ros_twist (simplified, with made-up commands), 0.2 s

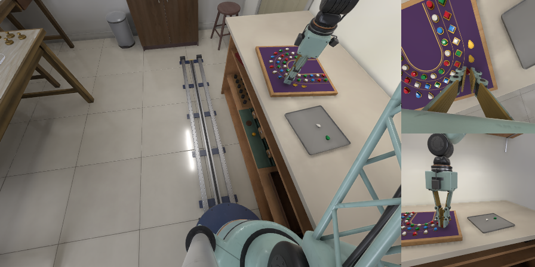R 807 161 48, 1 0 -100, -99 -10 -1, 12. Base. Camera 34 242 625, 41 23 -88, 50 -87 0

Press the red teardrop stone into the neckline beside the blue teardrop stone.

twist: {linear: {x: 0.000, y: 0.000, z: 0.025}, angular: {x: 0.00, y: 0.00, z: 0.00}}
gripper: {position: 0.000}
cmd_vel: {linear: {x: 0.000, y: 0.000}, angular: {z: 0.00}}
